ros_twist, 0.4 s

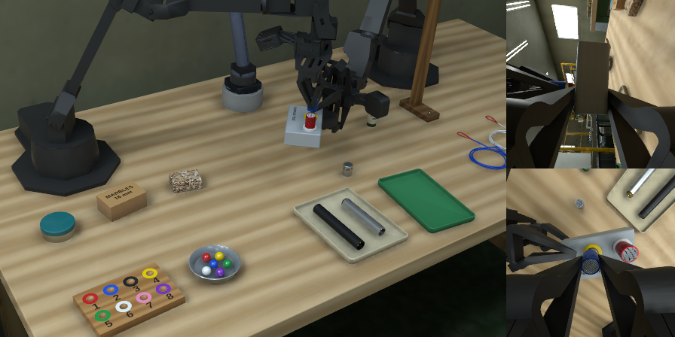R 327 -52 953, 0 2 -100, 68 -74 -2, 19. L 310 -23 900, 45 -89 -2, -1 2 -100, 32. Camera 1269 -829 1597, -69 47 -55, 54 84 4

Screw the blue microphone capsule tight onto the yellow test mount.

right_twist: {linear: {x: 0.003, y: -0.006, z: -0.019}, angular: {x: -0.01, y: 0.02, z: 0.01}}
right_gripper: {position: 0.014}
left_twist: {linear: {x: 0.000, y: 0.000, z: 0.000}, angular: {x: 0.00, y: 0.00, z: 0.00}}
left_gripper: {position: 0.027}
